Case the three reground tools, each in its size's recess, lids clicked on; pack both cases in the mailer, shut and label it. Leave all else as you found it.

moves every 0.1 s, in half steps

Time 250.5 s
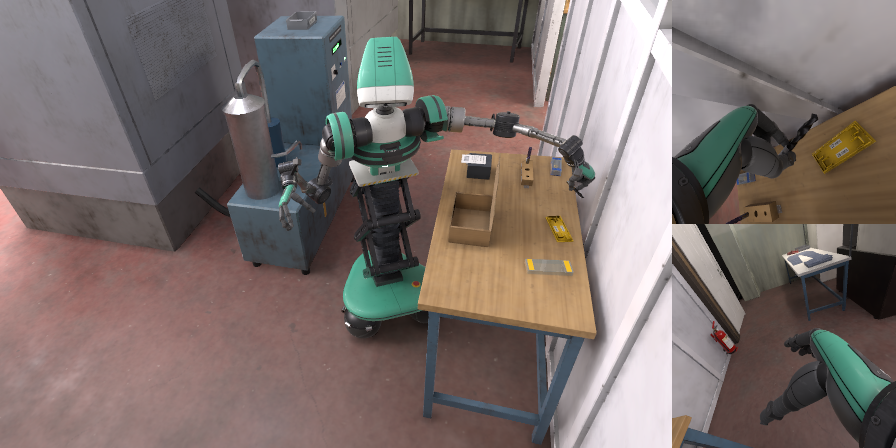C539 R446760586558561446434497425096t515488623i521606624m504606625r487607622l472604602e453798681 L710774617487595527402484509000t517465624i516445626m506455563r490457556l478458551e658734684

L500546500
L500574500500498500500
L500592500
L500600500
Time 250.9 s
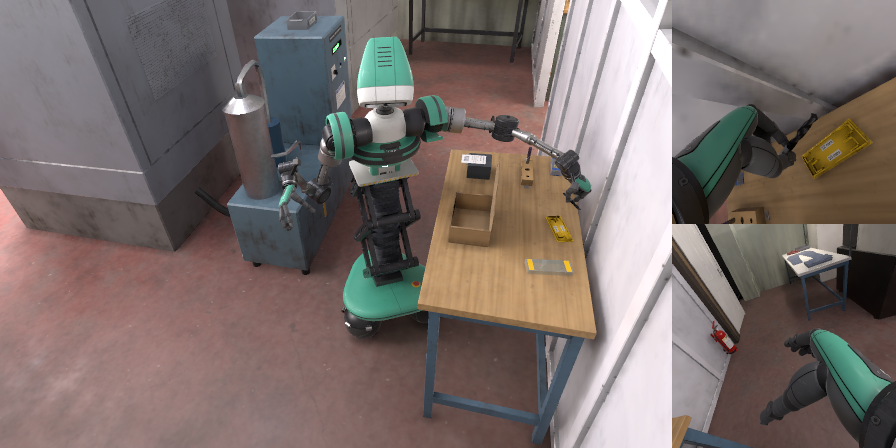C539 R446760586558561446434497425096t515488623i521606624m504606625r487607622l472604602e453798681 L710788617486595527402483508000t517465624i516445626m506455563r490457556l478458551e658738685

L500598500
L500586500t500488496
L500568500
L498540501
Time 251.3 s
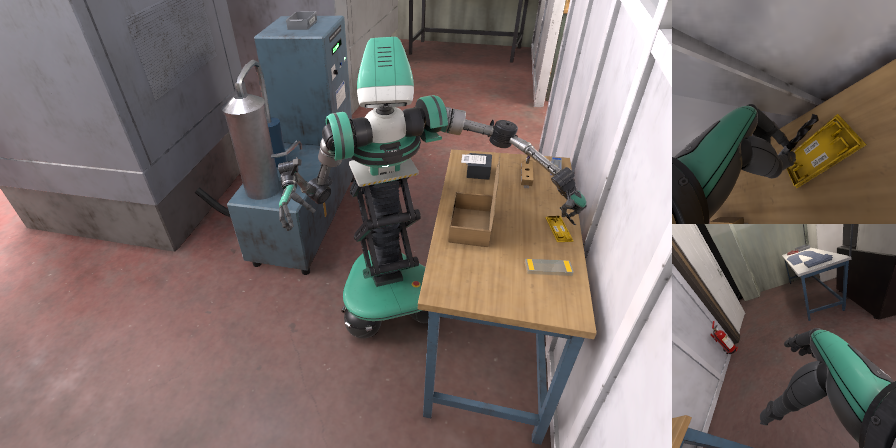C539 R446761586558561446434497425096t515488623i521606624m504606625r487607622l472604602e453798681 L710807617486595527402483508000t516465624i516445626m506455563r490457556l478458551e656744683

hold
hold
hold
hold
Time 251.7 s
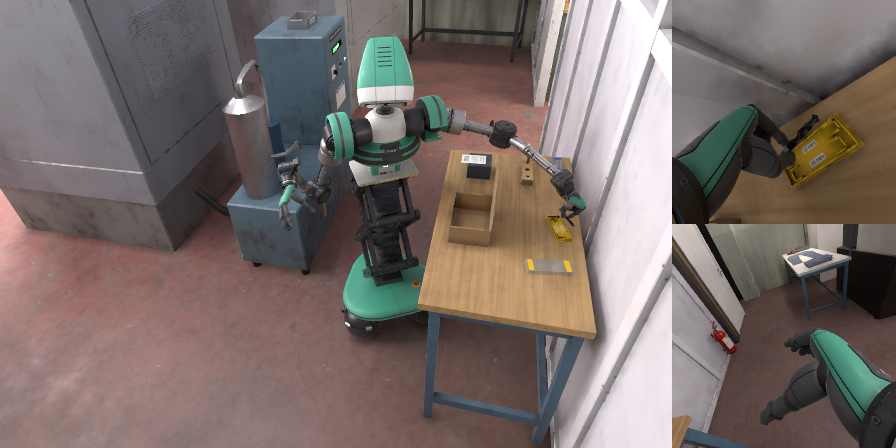C539 R446760586558561446434497425096t515488623i521606624m504606625r487607622l472604602e453798681 L710808617486595527402483508000t516465624i516445626m506455563r490457556l478458551e656745683

hold
L501514502488504499500
L498530505478510500500
L498536510475510499500
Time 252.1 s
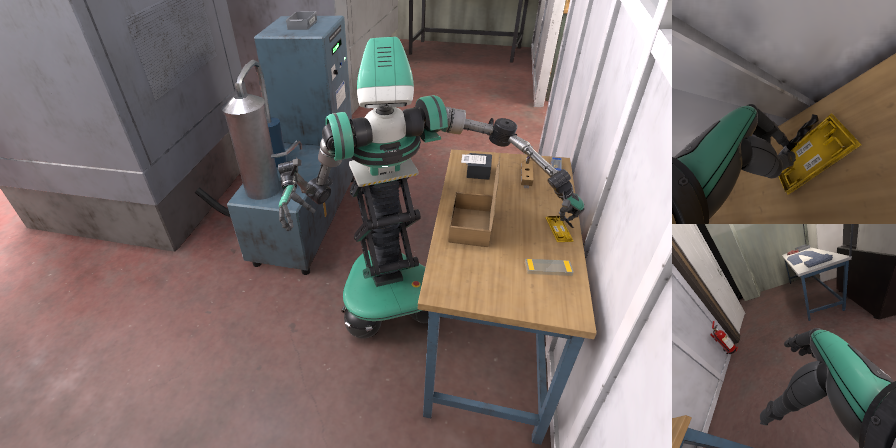C539 R446761586558561446434497425096t515488623i521606624m504606625r487607622l472604602e453798681 L710812617487597520402484513000t516465624i516445626m506455563r490457556l478458551e657745688

L497532508478508500500
L497524504485506501500
L498518501494502501500
L500510504
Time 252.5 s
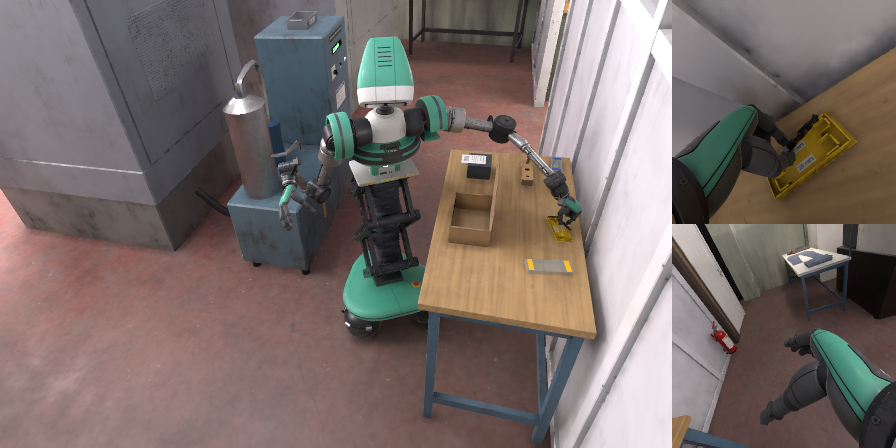C539 R446760586558561446434497425096t515488623i521606624m504606625r487607622l472604602e453798681 L710817618488599510403486518000t516465624i516445626m506455563r490457556l478458551e659745694

L500504509
hold
L499498503
hold
hold
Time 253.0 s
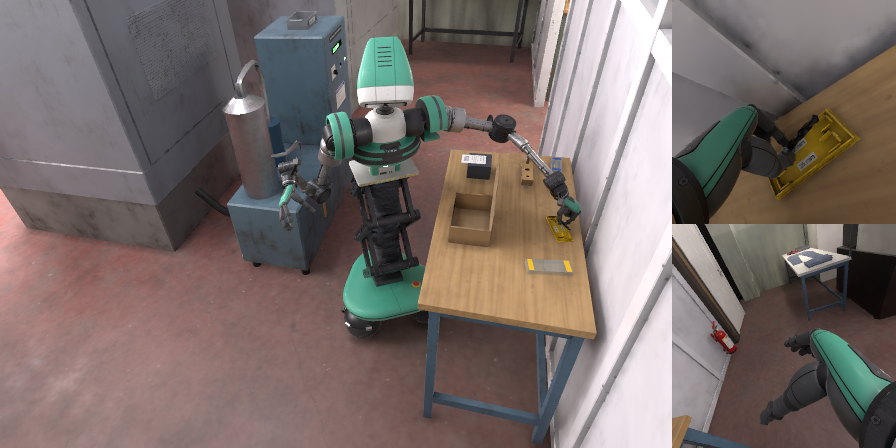C539 R446760586558561446434497425096t515488623i521606624m504606625r487607622l472604602e453798681 L709818619487599510403486518000t516465624i516445626m506455563r490457556l478458551e659745695

L500500500t500491497i501509497
Lt500497499i500503499
Lt500501500i500499500
Lt500501500i500499500
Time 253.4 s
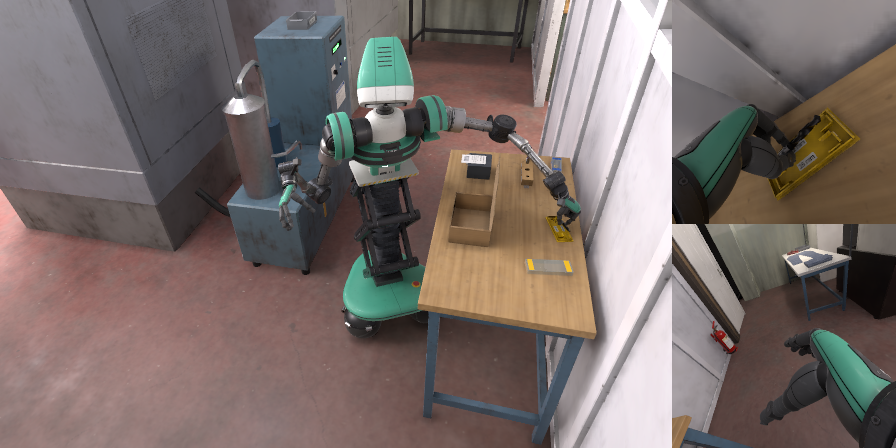C539 R446760586558561446434497425096t515488623i521606624m504606625r487607622l472604602e453798681 L710818619487599510403486518001t516466624i516444626m506455563r490457556l478458551e659745695

Lt500502500i500498500
Lt500502500i500498500
Lt500505500i499494500m500500502r500501501l500501501
Lt500503500i499494500r500503503l500500503
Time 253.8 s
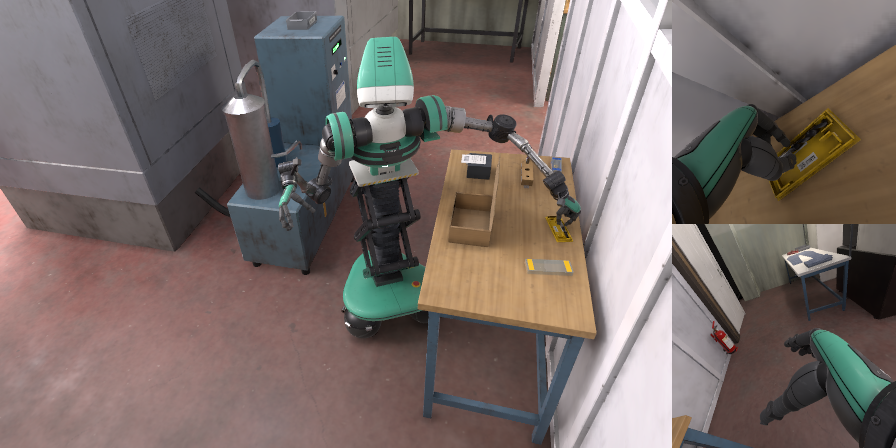C539 R446761586558561446434497425096t515488623i521606624m504606625r487607622l472604602e453798681 L709818619488599510403486518008t516470624i516439626m506455564r490458556l478459551e659745695

Lm500501507r500502506l500501503
Lm500501504r500501504l501502506
Lm500501507r500500503
Lt499499500m500500505r500499504l500500503
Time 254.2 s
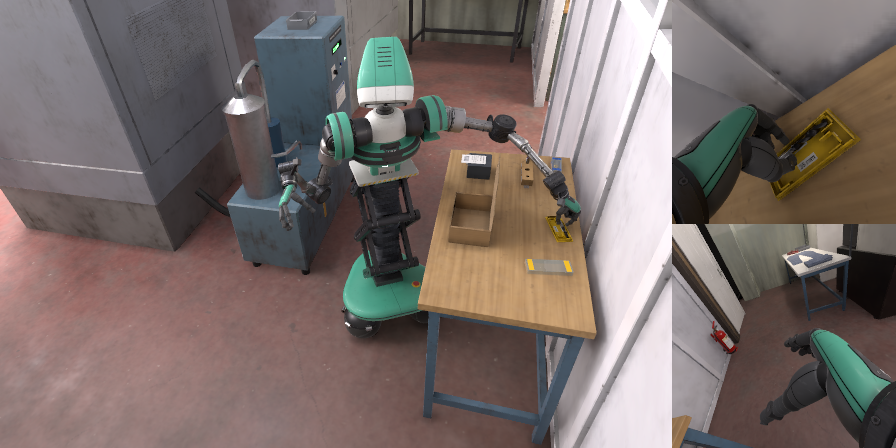C539 R446761586558561446434497425096t515488623i521606624m504606625r487607622l472604602e453798681 L709818619487599510403486518009t516471624i515436626m506457570r490460562l479461557e659745695

Lm500500505l500500502
Lr500499503
Lr500500502
Ll501500501
L500496500r500501501
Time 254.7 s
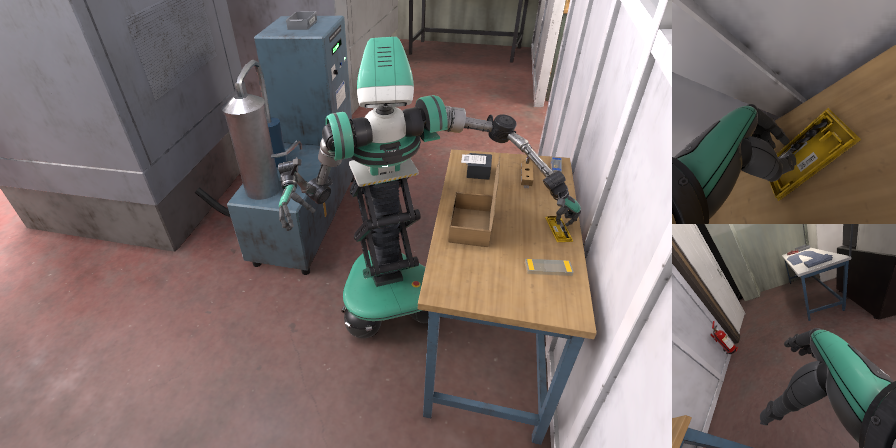C539 R446761586558561446434497425096t515488623i521606624m504606625r487607622l472604602e453798681 L709818619487599510403486518008t515470624i515436626m506457574r490459566l479461559e659745695

L500488500
L500476500
L500462500
L499454503
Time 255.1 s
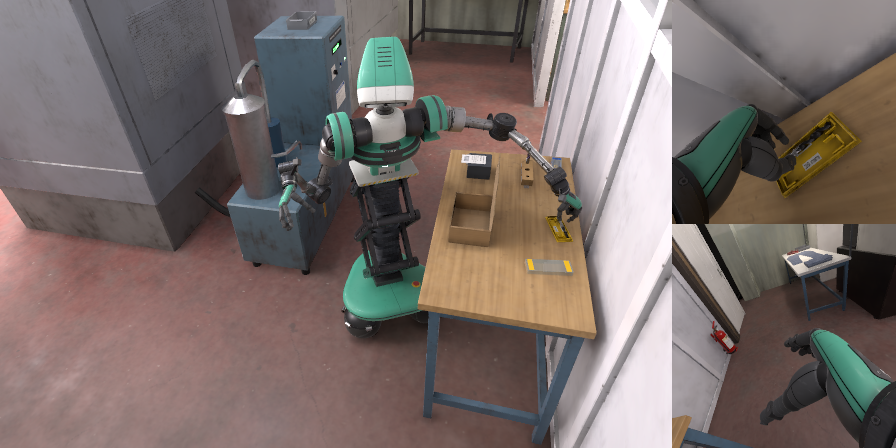C539 R446761586558561446434497425096t515488623i521606624m504606625r487607622l472604602e453798681 L710812619488599510403486518008t515470624i515436626m506457574r490460566l479461560e659743696

L498454501
L500460500
L500476500
L500492500
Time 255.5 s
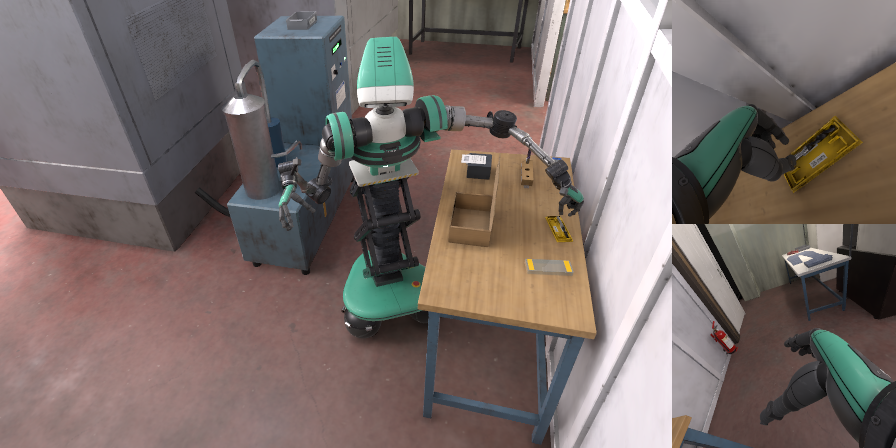C539 R446761586558561446434497425096t515488623i521606624m504606625r487607622l472604602e453798681 L709806619488599510403486518008t515470624i515436626m506457574r490460566l479461560e660741698

hold
hold
L477490498
L449480497
L426470495
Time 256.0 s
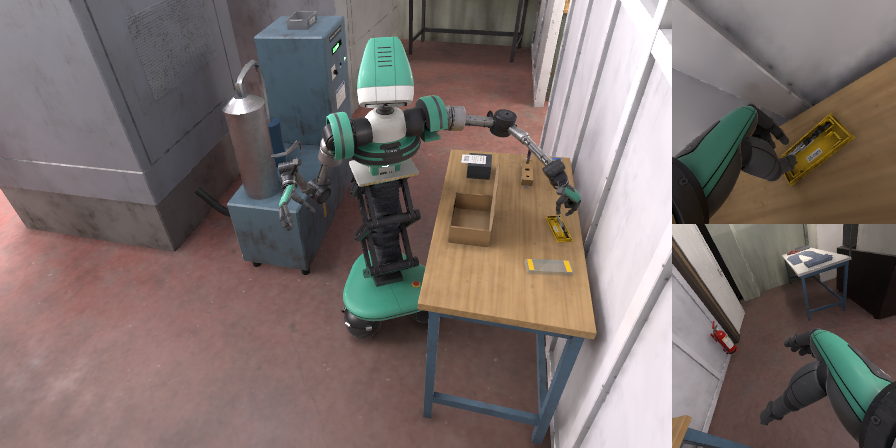C539 R446760586558561446434497425096t515488623i521606624m504606625r487607622l472604602e453798681 L705804619488599510403486518008t515470624i515436626m506457574r490460566l479461560e660740700

L414466494
L421470495
L439478495
L468488498
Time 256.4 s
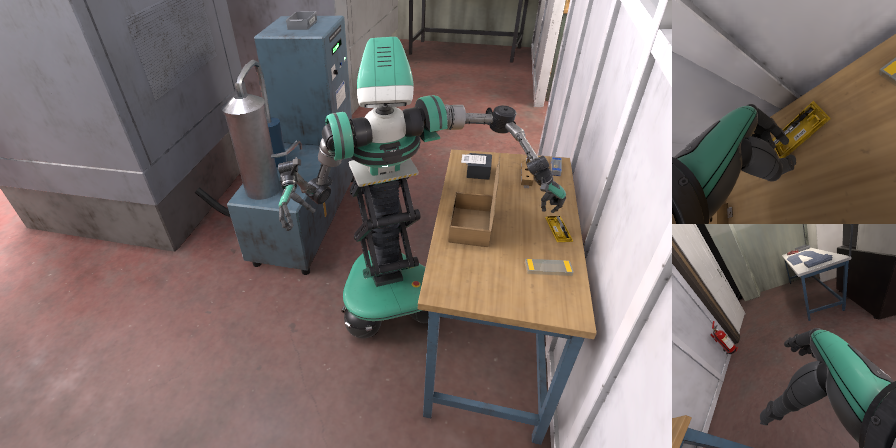C539 R446761586558561446434497425096t515488623i521606624m504606625r487607622l472604602e453798681 L690798618488599510403487518008t515470624i515436626m506457574r490460566l479461560e660737703

L488496499
hold
hold
hold
B499499507
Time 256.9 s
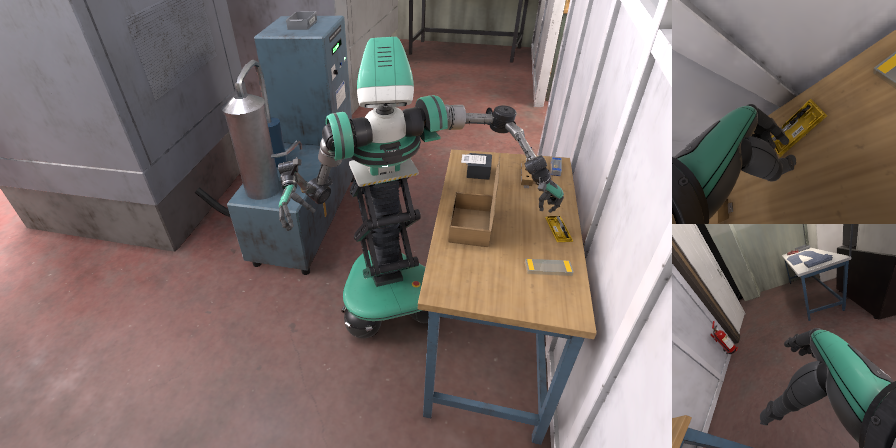C539 R446761586558561446434497425096t515488623i521606624m504606625r487607622l472604602e453798681 L688797617488599510403486518008t515470624i515436626m506457574r490460566l479461560e660737703

B496496521
B494493536
B492491549
B490489560
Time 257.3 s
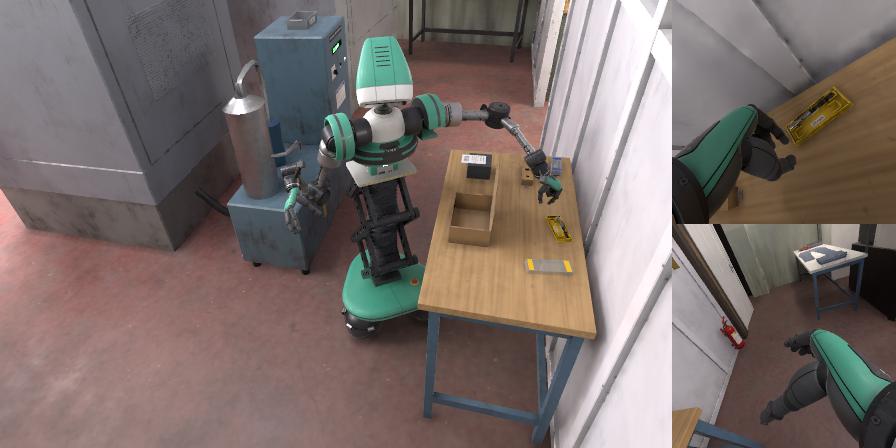C539 R452760581562561451440497420096t515488623i521606624m504606625r487607622l472604602e452798675 L691798630487599509402486511008t515470624i515436626m506457574r490460566l479461560e656737716

B489487568
B488486573
B488486575
B488486574
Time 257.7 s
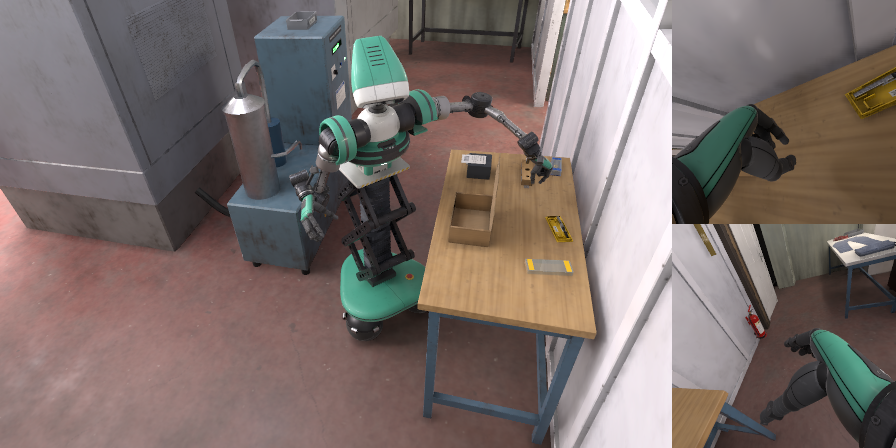C539 R471761571571561464457497410096t515488623i521606624m504606625r487607622l472604602e452798663 L695797667485599506401486491008t515470624i515436626m506457574r490460566l479461560e643737745

B489487569
B490489561
B492491550
B494493537
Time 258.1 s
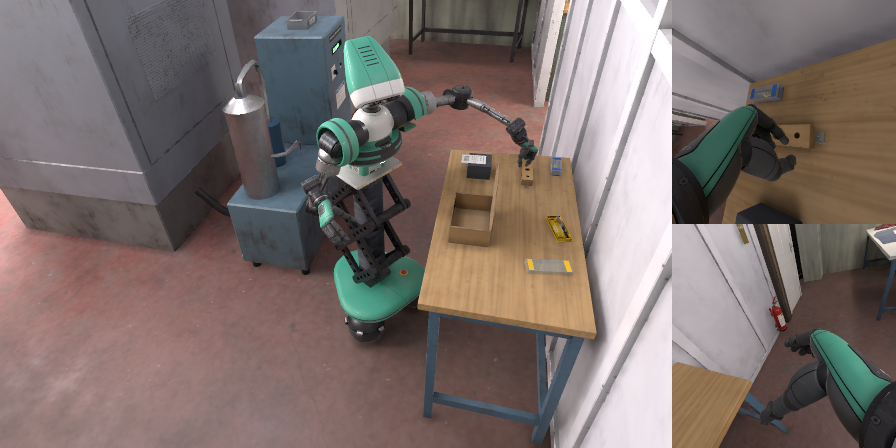C539 R490760564576561478475497403096t515488623i521606624m504606625r487607622l472604602e454798652 L691797702484599503405486472008t515470624i515436626m506457574r490460566l479461560e627737767

B496496522
hold
hold
hold
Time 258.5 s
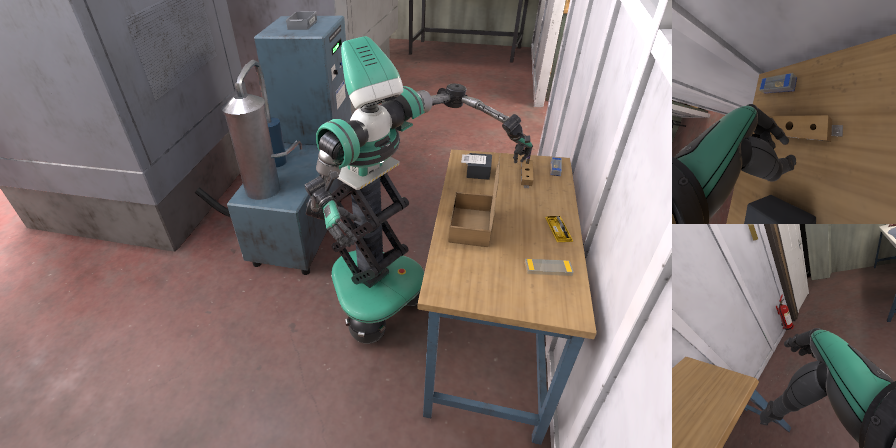C539 R496760563577561483480497402096t515488623i521606624m504606625r487607622l472604602e455798649 L689797712484599502407486467008t515470624i515436626m506457574r490460566l479461560e623737772

hold
hold
hold
L499500498
